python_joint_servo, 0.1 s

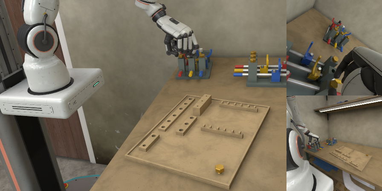R joints -57 23 113 -68 50 95, 461 401 96, -1 -1 -100, 98 -18 0, 16, tips 24 39 154, 24 92 157, 9 62 102, -14 57 90, -31 56 81. Torso joints 546. Base. Camera 798 -847 541, -36 83 -42, 93 34 -13
arm.servo_j([-0.987, 0.396, 1.980, -1.182, 0.868, 1.652])
arm.gripper.move(0.016)
arm.move_thumb(0.024, 0.039, 0.154)
arm.move_index(0.024, 0.092, 0.157)
arm.move_middle(0.009, 0.062, 0.102)
arm.move_ring(-0.014, 0.057, 0.090)
arm.move_little(-0.031, 0.056, 0.081)
torso.move(0.546)
base.move(0.000, 0.000, 0.000)

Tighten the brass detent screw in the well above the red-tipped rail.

arm.servo_j([-0.905, 0.311, 2.109, -1.253, 0.504, 1.531])
arm.gripper.move(0.014)
arm.move_thumb(0.024, 0.041, 0.154)
arm.move_index(0.024, 0.091, 0.157)
arm.move_middle(0.009, 0.062, 0.104)
arm.move_ring(-0.014, 0.057, 0.092)
arm.move_little(-0.030, 0.056, 0.083)
